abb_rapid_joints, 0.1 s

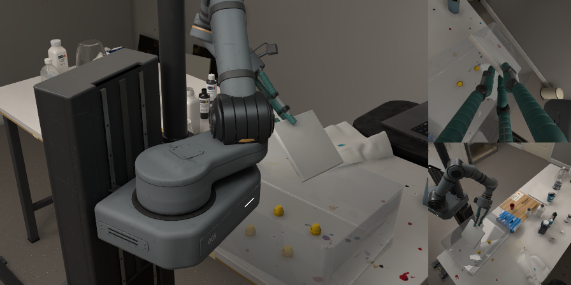R joints -71 -62 35 103 -64 98 -142, 81 427 317, 76 1 -65, 65 -13 75, 19. Torso joints 829. Base. Camera 572 -656 904, -48 74 -48, 84 54 0
MoveAbsJ [-70.7,-62.1,35.4,102.7,-64.4,97.9,-142.2], vmax, fine, tool0;
g_MoveTo 19.2;
Set_torso [828.8];
Set_base [0.0,0.0,0.0];

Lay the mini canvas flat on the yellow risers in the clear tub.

MoveAbsJ [-71.0,-61.9,35.6,102.5,-64.6,98.2,-142.3], vmax, fine, tool0;
g_MoveTo 10.3;
Set_base [26.3,-6.5,-0.1];
